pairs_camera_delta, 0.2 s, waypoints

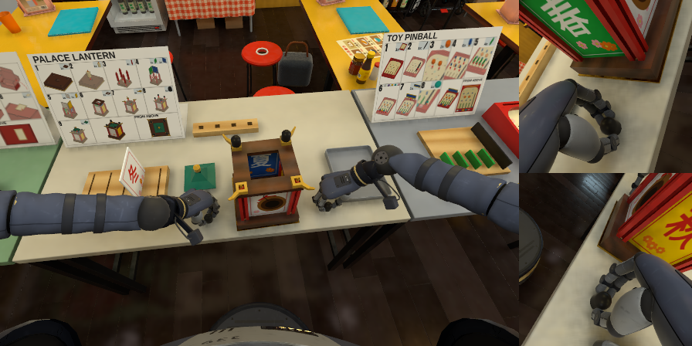R 206 98 750, 0 56 83, -100 6 -4, 19, tips 15 29 124, 24 63 125, 6 63 126, -10 43 56, -22 42 51. L -153 130 727, 0 56 83, -58 67 -45, 19, tips 15 -30 124, 24 -66 125, 7 -63 125, -11 -43 56, -22 -42 50. Base. Head 0 56. Camera 693, 0 -56 -83

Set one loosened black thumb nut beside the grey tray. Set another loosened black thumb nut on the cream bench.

R: position x=+0 y=+1 z=+0 rotation rx=-0.1 ry=-0.3 rz=-0.4 grip=+5 thumb thumb_x=+0 thumb_y=-3 thumb_z=+0 index index_x=+0 index_y=+4 index_z=+0 middle middle_x=+0 middle_y=+4 middle_z=+0 ring ring_x=+0 ring_y=+0 ring_z=+0 little little_x=+1 little_y=+0 little_z=+0 | L: position x=+0 y=+0 z=-1 rotation rx=+0.0 ry=-0.1 rz=-0.1 grip=+5 thumb thumb_x=+0 thumb_y=+3 thumb_z=+0 index index_x=+0 index_y=-4 index_z=+0 middle middle_x=+0 middle_y=-4 middle_z=+0 ring ring_x=+0 ring_y=+1 ring_z=+0 little little_x=+0 little_y=+0 little_z=+0 | base forward=+0 left=+0 turn_left=+0.0
